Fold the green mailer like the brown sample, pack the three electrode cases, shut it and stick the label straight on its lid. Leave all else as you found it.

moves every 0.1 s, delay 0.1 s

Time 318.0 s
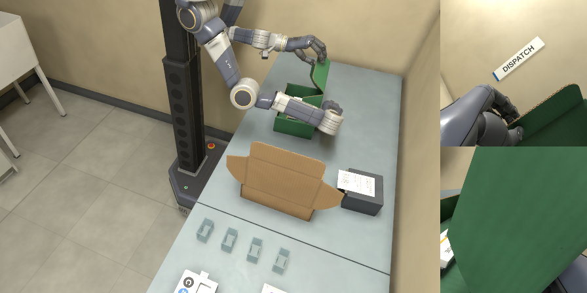C549 R602715477505592540544463582089t515495625i521599626m504598626r487599621l473599605e520667456 L591659494573560468445580524009t515467624i520443625m504442625r487444621l473440609e503682580

L487478506506500511500t500514500i500483500m500485500r500484500l501488500
L489483505504501508500t500515500i501483500m500484500r500484500l500487500
L494492503502501504500l500488500
Rt500499500 Ll499492500
hold
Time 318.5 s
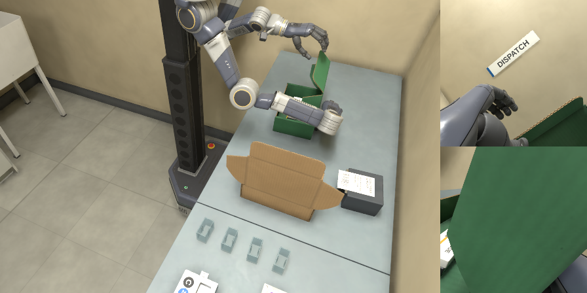C549 R602715477505592540544463581088t515496624i521599626m504598626r487599621l473599605e520667456 L586652495563572472434569530049t515485624i521421625m504421625r487421621l473420609e495678567

Rt500499501 L500500501
Ll500499500
hold
Le507503502
Le516507506
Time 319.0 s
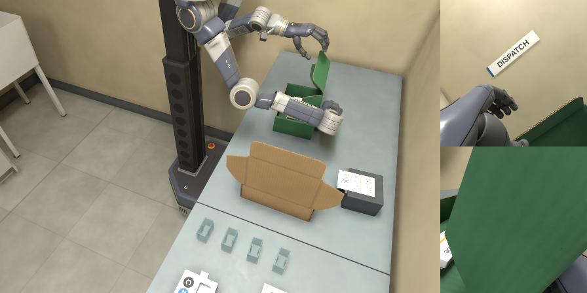C549 R602715477505592540544463581089t515495625i521599626m504598626r487599621l473599605e520667456 L586652495563572472434569530050t515486624i521421625m504421625r487420621l473418609e495678567

Le521509507
Le522509507
Le519507505
L501495495501498503500
L504488487503497507500e473478447
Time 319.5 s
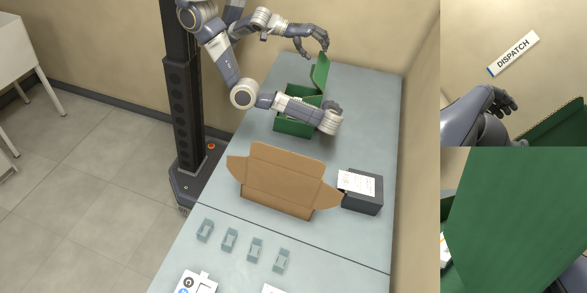C549 R603715477505592539544463581089t515495625i521599626m504598626r487599621l473599605e520667456 L587652495563573472434569530050t515486624i521421625m504421625r487420621l473418609e505682571

L508485481505496511500e474467432
L515488480506496513500
L521495484506497514500
L524502489506498514500
L523509493505500512500
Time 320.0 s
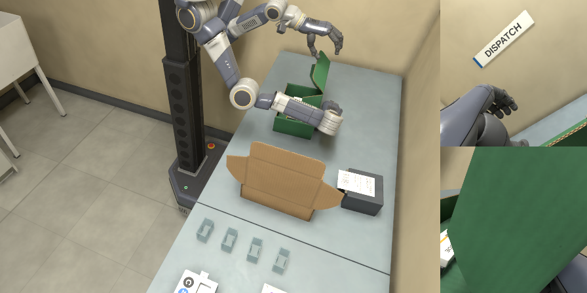C549 R602715476505592540544462581089t515495625i521599626m504598626r487599621l473599605e520667456 L594647486545588484417548530050t515486624i521421625m504421625r487420621l473418609e496664537

L518516496503500509500
L509519498501500506500
L500519501501500504500
L489516506501500503500e497510510
L478512509501500503500
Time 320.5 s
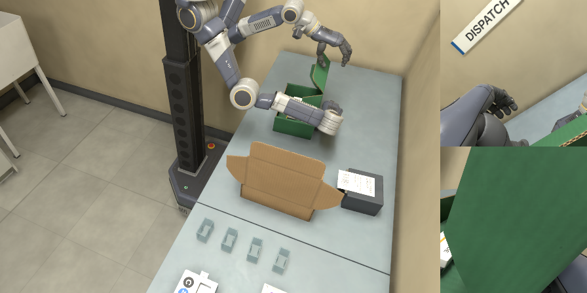C549 R602715477505592540544463581089t515495625i521599626m504598626r487599621l473599605e520667456 L599658485531594489411533532050t515486624i521421625m504421625r487420621l473418609e500659529

R499499502499499498500 L474511512501500503500
R498499504497497494500 L474512512501500504500
R497499505496497493500 L474514512502500504500
R497499505496497493500 L475516511502500504500t499502500
R498498503497497494500 L477518510502500503500
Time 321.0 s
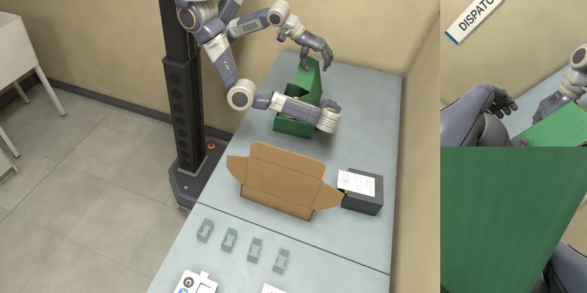C549 R602715478512593536537463585089t515495625i521599626m504598626r487599621l473599605e517669457 L584665490525596491409526533048t515484624i521421625m504421625r487420621l473418609e492664539

R499499502 L479521510502500503500t499503500e495514524
L481523509501500503500
L483525508501500503500t500504501
L487524507499500499500
L492521504497500492500
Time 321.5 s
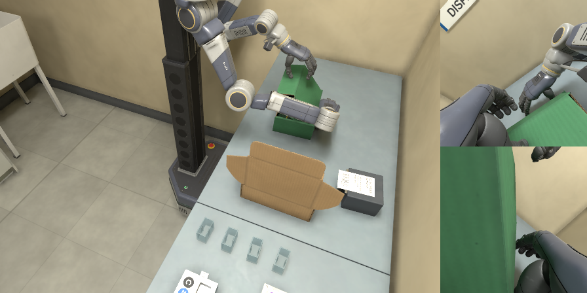C549 R602715478514593535535463586089t515495625i521599626m504598626r487599621l473599605e516670457 L575677493521598492408522533051t515487625i521421625m504421625r487420621l473418609e490669551

L496518503496500488500
L498517502495500488500
L504516500t500497499e519512526
L510514497500500499500t500495499
L513513495502500505500t501493499
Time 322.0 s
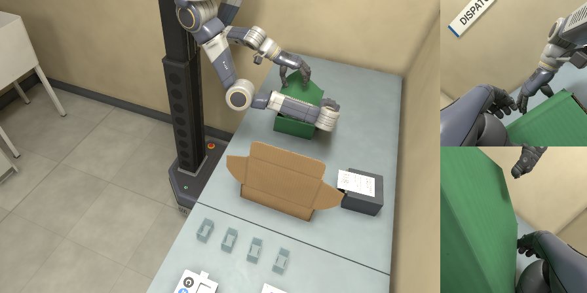C549 R602715478514593535535463586089t514495624i520599626m504598626r487599621l473599605e517669457 L575686494536593487413538532056t514492624i521421625m504421625r487420621l473418609e496679572

L514513494504500510500t501491500
Rt502501500i501500500 L509514496503500507500t502490500
Ri502500500 L501516500500500500500t503488500
L496517503498500497500t503488500
L494515504499500499500t502490500
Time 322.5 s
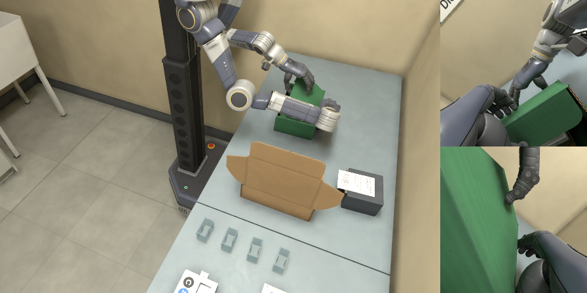C549 R602715478514593535535462586087t515496625i520599626m504598626r487599621l473599605e517669457 L578694492527596490410529533051t514487624i521421625m504421625r487420621l473418609e496677565

Rt501499500i502500500 L493515504t502492500
L490517504
L492514504i499501500m500503500
hold
Lt500494499m500502500r500503500l500503500
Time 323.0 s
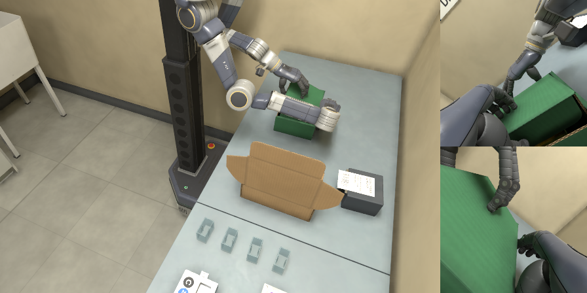C549 R602715478514593535535462586088t515495624i521598626m504598626r487599621l473599605e517669457 L574700494529595489411531533053t516486625i521419625m504417625r487420621l473418609e498680574

Lt500491499i500504500
Ri502501499 Ll500503500
Rt501499499 Lr500501500
L494502504500501500500t500491499e506503510
L487502507499503497500e512505523
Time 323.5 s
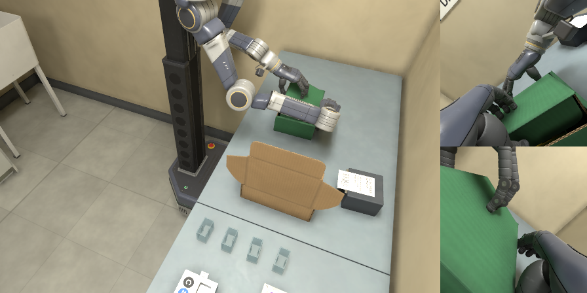C549 R602715478514593535535463586088t515495624i521597625m504598626r487599621l473599605e517669457 L574700494529595489411531533053t516486625i521419626m504416625r487422621l473421609e498680575

Ri501501500 L488503507500503501500e509504515
Rt499501501i499500501 L492505505503501509500
L496508503506500513500
L497510501506500513500i500506499m500506499
L498510500505500511500t500491499m500505499
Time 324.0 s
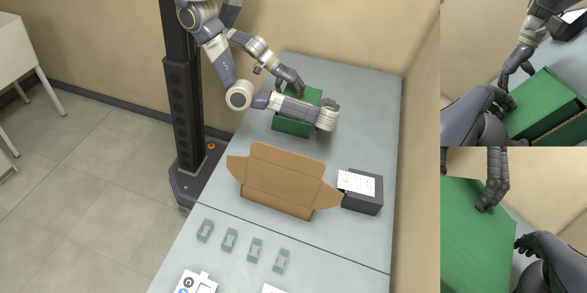C549 R602715478514593535535463586089t515495624i522599626m504598626r487599621l473599605e516670457 L570702496520598492409521537055t516486624i521418626m504414625r487422621l473422609e501681577

L498510501503500507500t500489499r500501500
L498510501502500504500t500487499i500507500m500506500
L499510501502500504500t500487498i500508500
L499508501
R500499500t500501500i499499500m500499500r500497500l499503499 Lt500494499i500504500l500502500
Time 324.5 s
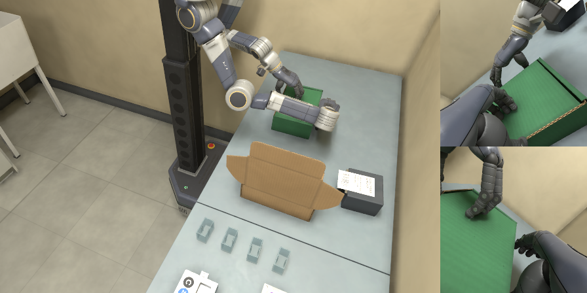C549 R602715478514593535535463586088t515495625i522599626m504598626r487599621l473599605e517670457 L569706496511599495408512537047t515482624i521420625m504418625r487423621l473422609e499680572

R503484493502505498500t500504500i499496500m500496500r500494500l500497502 L499499501
R506462482505511496500t500506500i500494500m500494500r500494500l500494503e487504493 L498489502r500501500
R505459474506515494500t500505500i500496500m500500499e484505494 L502481509499506500500t500495500i500504500m500502500
R503470471506517493500t500507501i500497501m500499500r500497500l500495502 L506477519498514497500t500506501i500499500m500503500r500499500l500497500
R503478470506518492500t500503500i500497500m500495500r500494500 L510475524497519496500t500505501i500501500m500501500r500501500l500499500e516506528
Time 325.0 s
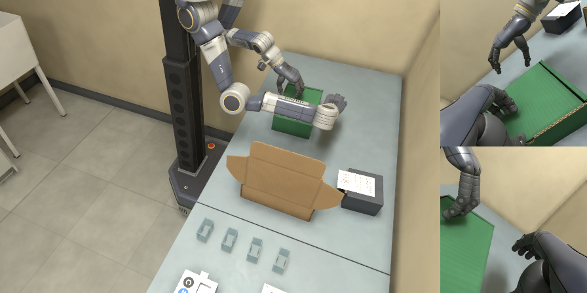C549 R605701469527589538546454576077t515502625i521593626m504595625r487593621l472594607e512671455 L570700499511599495410512543038t515476624i521425625m504421625r487424621l473423609e499680573

R503481469506519492500t500509499i500490499m500488500r500494500l500491502 L514477528497520497500m500503500e492498513
R502483465505520492500i500492499m500489500r500494500l500492501 L516482532497520497500m500503500l500501500e484495505
R501484462504520491500t500509500i500490500m500494500r500492500l500493500 L516484532497519497500
R500480458503523490500t500504500i500495500m500495500r500495500l500496500 L510489520498512497500
R499475454502527490500t500506500i500493500m500492500r500493500l500493500 L504496508
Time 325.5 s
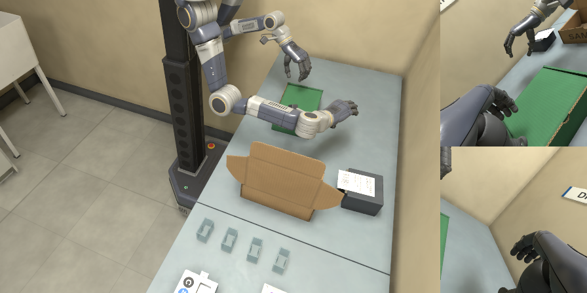C549 R608691449554578531562438549054t515513624i521581626m504583626r487582621l473583609e503676457 L578689514514598484432521570041t515481624i521425625m504425625r487425621l473422609e498680581

R495469455500530491500t500503500i500499500m500495500r500494500
R492465457498530492500t500507499i500495499m500498499r500493500l500495500
R486468460496530493500t500501500i500497500m500497500r500498500
R479477462495531495500t500503500i500495500m500495500r500496500l500495500 L499500501
R475504471495531497500t500503500i500496500r500495500l500495500
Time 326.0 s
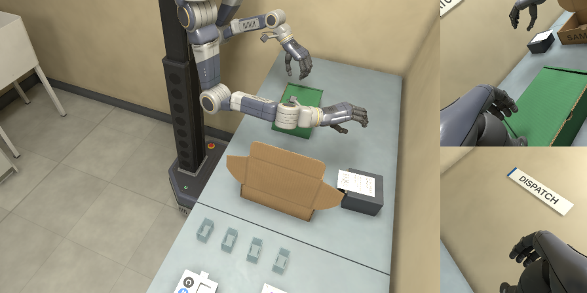C549 R605674422572569492569429512042t515519624i521575625m504575625r487575621l473576609e495681466 L578689514514598484433521572041t515481624i521425625m504425625r487425621l473422609e498680581

R475530482495529498500t500504500i500495500m500495500l500496500
R482533493495522499500t500504500i500496500m500496500r500497500
R491523498497514500500t500503500
R495517499498509501500
R496516499498508501500t501512498i500494499m500496499
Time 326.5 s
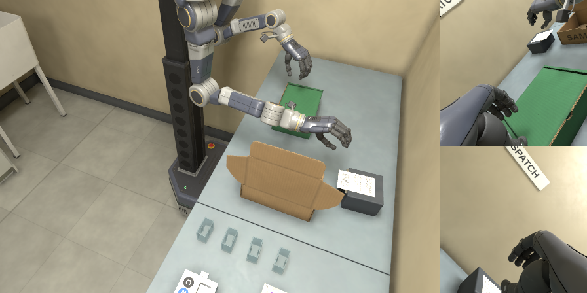C549 R595685413563565458567427488030t515523624i521569625m504569625r487569621l473571609e484684480 L578689514514598484433521571041t515481624i521425625m504425625r487425621l473422609e498680581

R496516499498509501500t500502500i500499500m500499500
R495516498499509501500t500509498i500495499m500497499
R495515499499508500500t499495501i500503501m500502501
R497514498499506500500
R498514496499503500500
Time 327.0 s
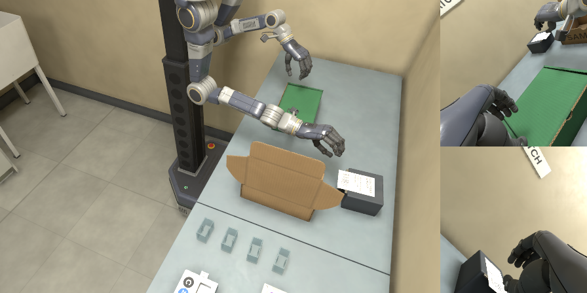C549 R593694411556564447565427480023t515529624i521566625m504567625r487569621l473571609e482685484 L578689514514598484433521571041t515481624i521425625m504425625r487425621l473422609e498680581

R499514494e498500491
R498517492499501500500e496500486
R496523489499502500500e496499484
R497522491e498499486
R499511496e500499492
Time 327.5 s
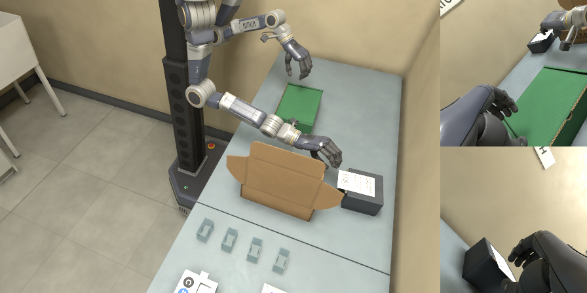C549 R592705407554563444565427479028t515525624i521568626m504569626r487569621l473571609e481685480 L578689514514598484433521571041t515481624i521425625m504425625r487425621l473422609e498681581

Re500500498
hold
R499499501
hold
hold
R504500497
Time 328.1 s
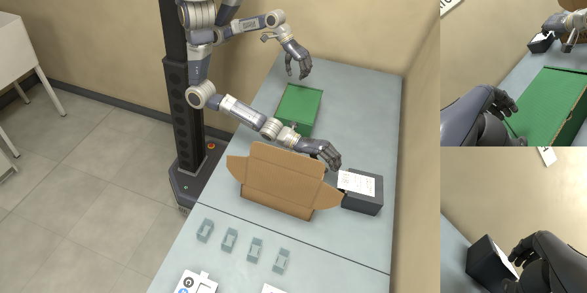C549 R592706406554564444565427479028t515525624i521568626m504569626r487569621l473571609e481684478 L578689514514598484433521571041t515481624i521425625m504425625r487425621l473422609e498681581

R510501493
R514500491
R514500490
R512500490
R511499490
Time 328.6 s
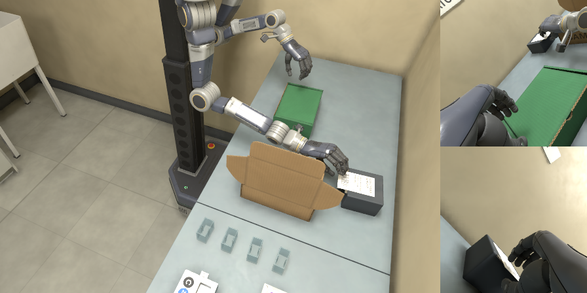C549 R598707402554564444565427479028t515525624i521568626m504569626r487569621l473571609e486684472 L578689514514598484433521571041t515481624i521425625m504425625r487425621l473422609e498681581

R507499494
R502499499
hold
Rt500503500i500496500m500496500r500498500l500498500
Rt500505500i500494500m500494500r500496500l500495500
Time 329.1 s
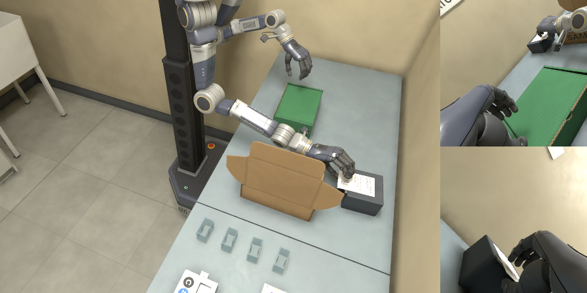C549 R601707399554564444565427479028t515525624i521568626m504568626r487569621l473571609e489683469 L578689514514598484433521571041t515481624i521425625m504425625r487425621l473422609e498681581

Ri500494499m500494499r500496500
Rt500504500i500493499m500494499r500496500l500495500
Rt500504500m500494500r500496500l500495500
Rt500504500i500496500r500496500l500495500
Rt500504500i500497500m500495500r500496500l500495500
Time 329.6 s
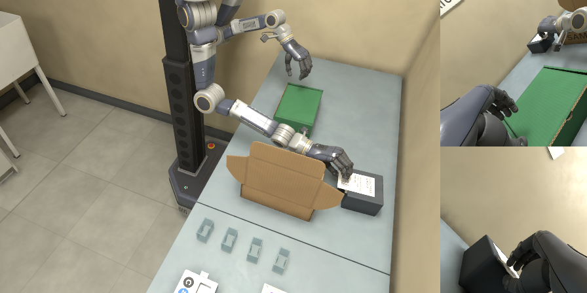C549 R601707399554564444565427479012t515532624i521559625m504559625r487563621l473564609e489683469 L578689514514598484433521571041t515481624i521425625m504425625r487425621l473422609e498681581

Rt500504500i500497501m500494500r500496500l500495500
Rt500504500m500494500r500496500l500495500
Rt500505500i500501500r500496500l500495500
Rt500505500m500499499r500496500l500495500
R500501500t501504499i500495499m500497499r500491500l500493500
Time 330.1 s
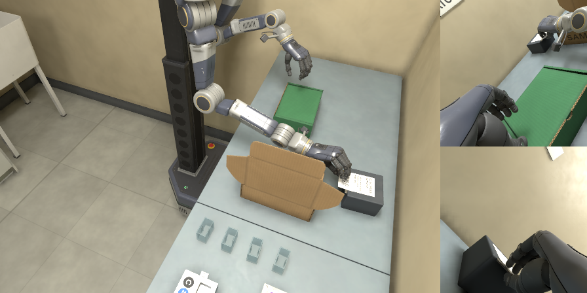C549 R601707399554563444565427479005t514536625i521558626m504554627r487557621l473556609e489683469 L578689514514598484433521571041t515481624i521425625m504425625r487425621l473422609e498681581

Rt502512495i500488497m501494497r500491500
Rt503521491i499483494m501491496
Rt503522490i499484493m501490495
R499499501501500501500m501490495r501496498l500499500
R498495501
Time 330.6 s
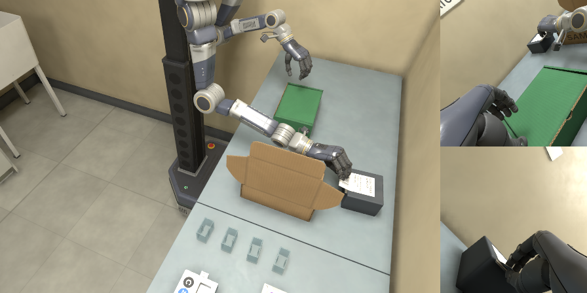C549 R602706399554563444564426479000t515541623i522554625m504553626r487548622l473550609e489683469 L578689514514598484433521571041t515481624i521425625m504425625r487425621l473422609e499681581

R497488502
R495480503
R494474504t502517493i498488495
R494471503t502509497i498491497m499493496r500501501
R495463503
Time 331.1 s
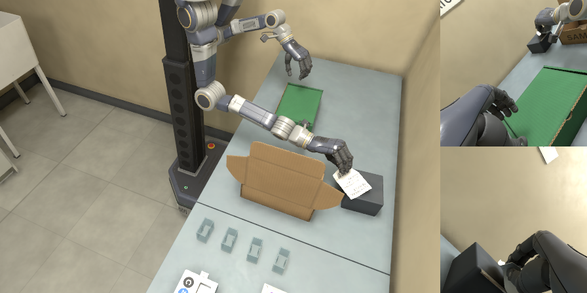C549 R600697399553564445565427478000t515544622i522552625m505551625r488545620l473549609e490683474 L578689514514598484433521571041t515481624i521425625m504425625r487425621l473422609e498681581

R496454502t502510497
R495461500t503512496i499490496m501494498
R496481500t503513495r500499500
R498495500i499489495m501494497
Rt502514494i499488495m500493496
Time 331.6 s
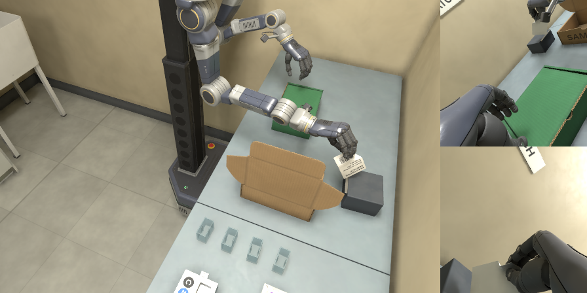C549 R598680400553564445565427478000t515543623i521552625m505550625r488546621l473549609e495683480 L578689514514598484433521571041t515481624i521425625m504425625r487425621l473422609e498681581

Rt502515494r500499499
Rt502512495i499491496m500494497
Rt502508497i498492497m501496498
Rt501506498i498493497r500501501
Rt501505499i499494498
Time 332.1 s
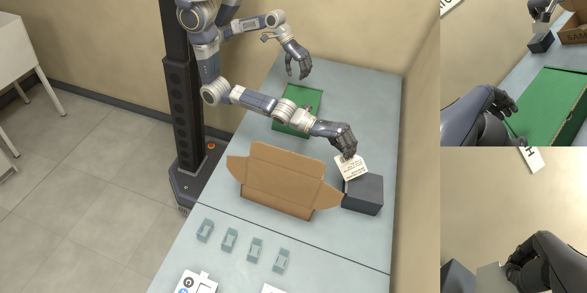C549 R598680400553564445565427478000t515543623i521552625m504549625r488544620l473549609e495683480 L578689514514598484433521571041t515481624i521425625m504425625r487425621l473422609e498681581

Rt501504499m500497499
hold
Rt501504499
hold
hold
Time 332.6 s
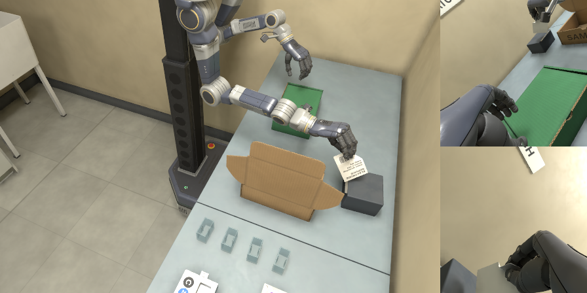C549 R598680400553564445565427478000t516542624i521552625m504549625r488545621l473549609e495683480 L578689514514598484433521571041t515481624i521425625m504425625r487425621l473422609e498681581

R496485507492502498500m500498499 L506495514500508500500t500497500i500501500r500502500l500502500
R493472513484502496500 L512491527499516500500t501492499i500504500m500502500r500503500l500504500
R494472520482500495500 L514490529498518500500t500498500i500501500m500500501
R496476524482498495500t501504499 L515491525499518499500t500494499i500503500m500502500r500503500l500503500
R498480527484496494500 L515495519500517500500t499500500i500502500m500503500
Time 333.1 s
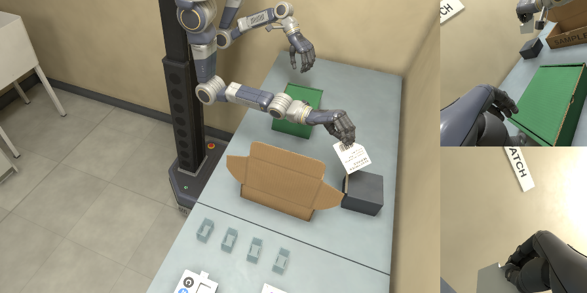C549 R596670406556547432560420495000t516542624i521552625m504549625r488545621l473549609e490684483 L583686524511597480451522584035t515477624i521428625m504426625r487428621l473426609e505683580

R499483528486495494500 L514498513501516501500t500496500m500502500r500502500
R500484532486493495500 L514500502502516501500t501492498i500505499m500503499l499501500
R501484538486491494500 L516501489503517500500t500498500i500501500m500501500
R501486542487489495500 L517503479504518500500t500493498i500504499m500503499l500501500
R501488543488488496500 L517504474504518501500t499506502i500498501m500501501
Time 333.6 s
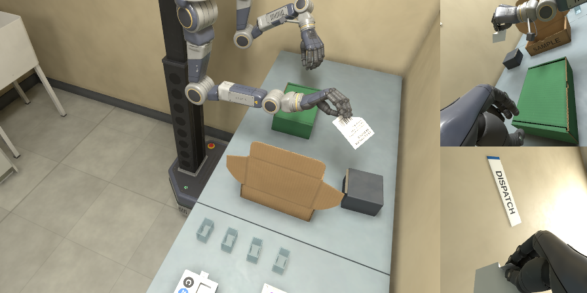C549 R596659423569520431549416524000t515542624i521552625m504549625r488545621l473549609e480685484 L592686525504598482481519596025t516471623i521432625m504429625r487430621l472428609e528685585

R501497542491488499500 L516504471504518500500
R501508541493489504500 L516504470505517499500
R499515540494490507500 L515506472506517499500t500502500
R497517539494490508500 L513508474506517499500
R496517539494490508500 L511510476506516498500
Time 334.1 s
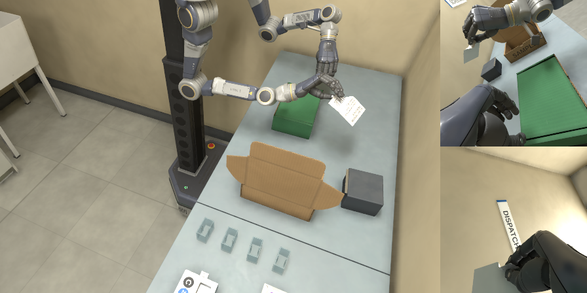C549 R596662447582514444545424547000t515542624i521552625m504549625r488545621l473549609e473684491 L602689510498600493515508599030t515476625i521430626m504430626r487430621l473428609e558676586

R495517539495491508500 L509511478506516497500
R493518539495491508500 L506508485504512498500
R492518539495491508500 L502503494501505499500
R490517539495491508500
R488517539495491509500
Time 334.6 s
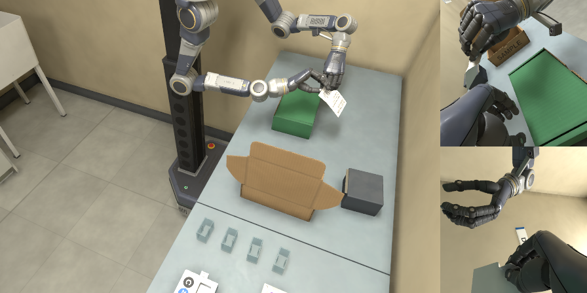C549 R593672469588522458546437562000t515542624i521552625m504549625r488545621l473549609e464682496 L606693502500600501535500594030t515476624i521430626m504430626r487430621l473428609e571668579

R486517538495491509500
R485517536496491508500 L499499501500500500500
R484517536496492508500
R482517536495492509500t500504498i499495498m500499499
R485512526496494507500
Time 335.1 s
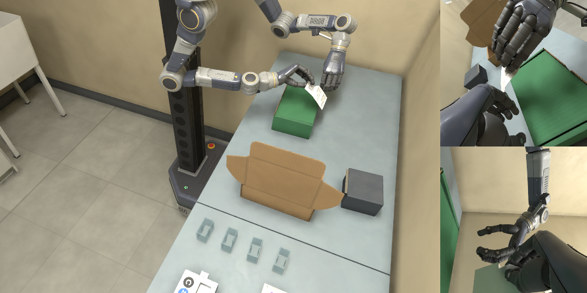C549 R584682490589533469544451575000t516541624i521551625m504548625r488545621l473549609e453678497 L606693502500600500535500594030t515476624i521430626m504430626r487430621l473428609e571668579

R493504511t500506498i499494498m500498499
R498501502500499500500 L499500500
hold
hold
R499500501
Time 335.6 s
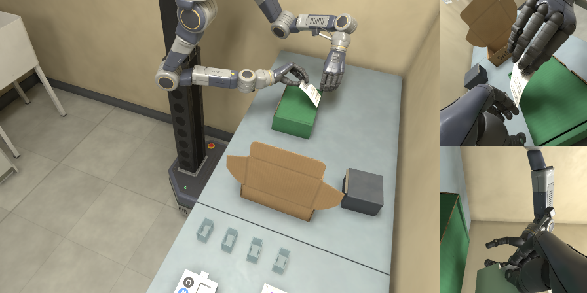C549 R582685495589536472543454578000t515541624i521551625m504548625r488545621l473549609e449677496 L606693502500600500535500594030t515476624i521430626m504430626r487430621l473428609e571668579

R495506503498499497500
R490512504496498495500
R489513505495498494500
R490513504496498493500
R493513502497499495500
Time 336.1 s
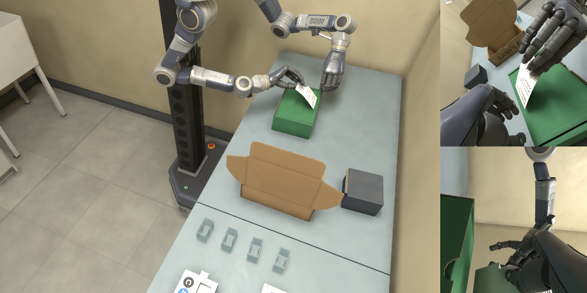C549 R578689497592528473537455581000t515541624i521551625m504548625r488545621l473549609e447675500 L606693502500600500535500594030t515476624i521430626m504430626r487430621l473428609e571668579

R496512501
R496511502
R495510502
R494510503501500501500
R493510503501500502500
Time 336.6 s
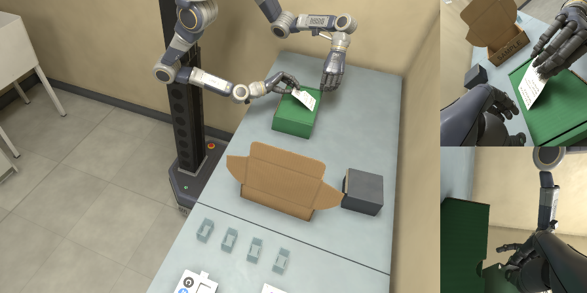C549 R576696497593525473536455582000t515541624i521551625m504548625r488545621l473549609e447674504 L606693502500600500535500594030t515476624i521430626m504430626r487430621l473428609e571668579

R494510503501500504500
R495509502502500505500
R496509501503500505500
R497509501502500505500
R498506500501500503500
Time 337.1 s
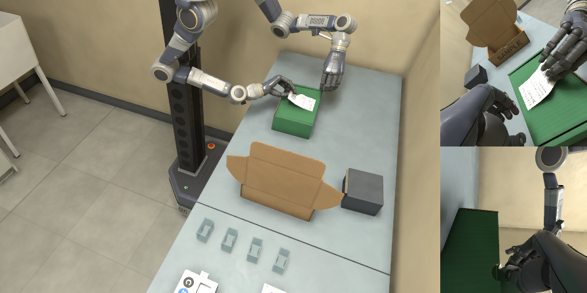C549 R573701498591532474539456581000t514541624i521551625m504548625r488545621l473549609e445673504 L606693502500600500535500594030t515476624i521430626m504430626r487430621l473428609e571668579

R499505499
hold
hold
R500502499
R500499500499500500500
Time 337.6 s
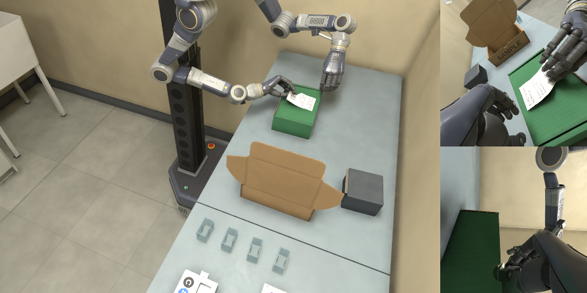C549 R573702499591534474539456581000t514542623i521551626m504549625r488545621l473549609e445673503 L606693502500600500535500594030t515476624i521430626m504430626r487430621l473428609e571668579

R500497500499500498500
R500496500
R500496500499501499500
hold
hold
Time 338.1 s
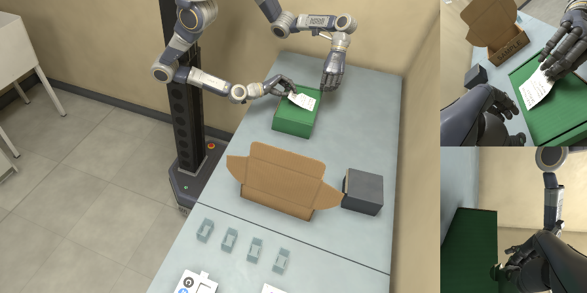C549 R574700498591532473539456581000t515542624i521551625m504549625r488545621l473549609e445673503 L606693502500600500535500594030t515476624i521430626m504430626r487430621l473428609e571668579

hold
L490501489
L481502477e500499492
L477505474
L477510478
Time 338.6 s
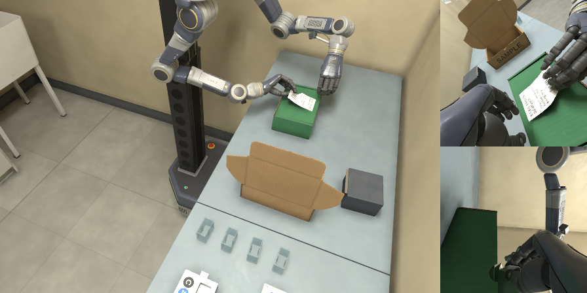C549 R574700498591532473539456581000t515542624i521551625m504549625r488545621l473549609e445673503 L601694496500600500535500594030t515476624i521430626m504430626r487430621l473428609e571668578

L479518486
L483523494
L490518499
R500500500 L496510501
L499507501
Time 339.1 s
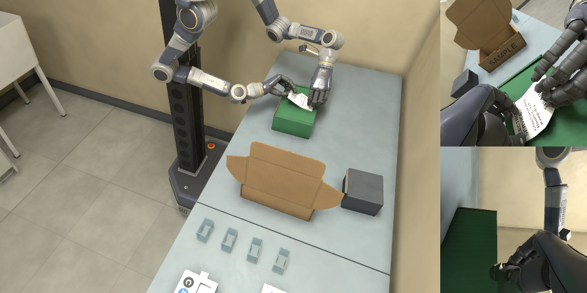C549 R574700498591532473539456581000t515542624i521551625m504549625r488545621l473549609e445673503 L593703490500600500535500594030t515476624i521430626m504430626r487430621l473428609e566671576

L500506500
L500506501
Rt501504499i500495498m500499500
Rt500501500i500498500 Lm500499500
Rt500499500i500501500m500501500r500501500l500501500
